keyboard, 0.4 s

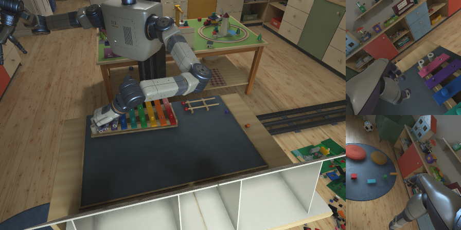R -736 468 935, 0 100 0, -48 0 -88, 96, tips 15 -12 123, 21 106 124, 4 106 125, -13 107 122, -28 104 102. L -253 601 609, -8 99 15, 99 7 10, 13, tips 15 -27 124, 15 -67 126, 6 -44 74, -10 -41 66, -21 -39 59. Base. Camera 720, 0 66 75, 100 0 0

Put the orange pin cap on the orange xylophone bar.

L> x1 B 3 -5 3.0
